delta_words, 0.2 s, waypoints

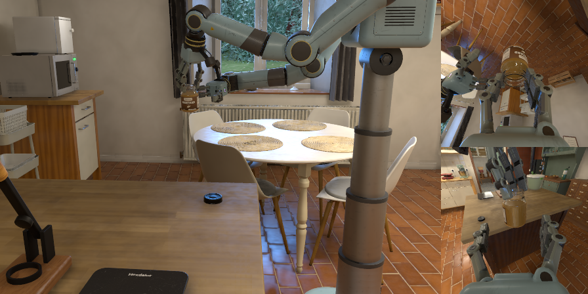R -73 190 1399, -48 15 -86, -88 -2 48, 91. L -104 144 1340, -17 92 36, -83 7 -56, 43. Camera 412, 0 25 97, 100 0 0

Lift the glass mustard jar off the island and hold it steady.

R left 11 down 2 near 18 tipaway 0 close 9 L up 1 tipaway 0 close 11
